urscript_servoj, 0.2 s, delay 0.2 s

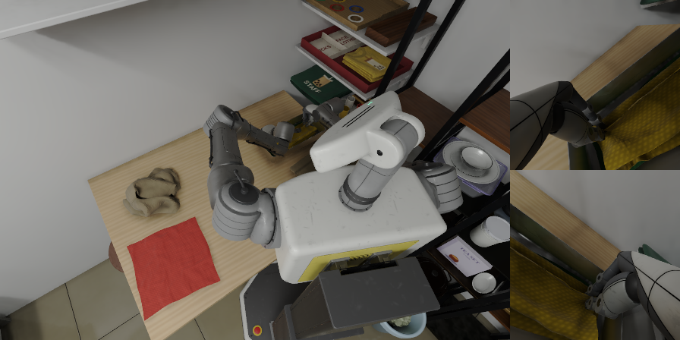R joints 41 20 -28 60 36 -49 -1, 796 -205 38, 4 2 -100, 91 41 5, 0, tips 17 43 135, 26 53 135, 6 52 136, -11 51 131. L joints 76 18 -114 79 39 -66 129, 693 14 40, 4 2 -100, -93 -36 -5, 0, tips 17 -42 136, 25 -54 136, 7 -54 137, -11 -51 131. Torso joints 840. Base. Camera -163 246 1087, 55 -10 -83, -16 -99 2
servoj([0.7075, 0.3463, -0.4917, 1.0409, 0.6364, -0.8520, -0.0234]) # right
rq_move(255) # right
set_thumb([0.017, 0.043, 0.135]) # right
set_index([0.026, 0.053, 0.135]) # right
set_middle([0.006, 0.052, 0.136]) # right
set_ring([-0.011, 0.051, 0.131]) # right
servoj([1.3272, 0.3159, -1.9934, 1.3866, 0.6732, -1.1443, 2.2492]) # left
rq_move(255) # left
set_thumb([0.017, -0.042, 0.136]) # left
set_index([0.025, -0.054, 0.136]) # left
set_middle([0.007, -0.054, 0.137]) # left
set_ring([-0.011, -0.051, 0.131]) # left
set_torso([0.840])
set_base([0.000, 0.000, 0.0000])

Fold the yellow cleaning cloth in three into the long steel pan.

servoj([0.7505, 0.3333, -0.5044, 0.9761, 0.6584, -0.8816, -0.0342]) # right
rq_move(254) # right
set_thumb([0.019, 0.062, 0.128]) # right
set_index([0.023, 0.043, 0.132]) # right
set_middle([0.006, 0.046, 0.133]) # right
servoj([1.3333, 0.3160, -1.9883, 1.3560, 0.7367, -1.0885, 2.2007]) # left
set_thumb([0.020, -0.062, 0.128]) # left
set_index([0.022, -0.042, 0.131]) # left
set_middle([0.006, -0.047, 0.133]) # left
set_torso([0.842])
set_base([0.000, 0.000, -0.0004])
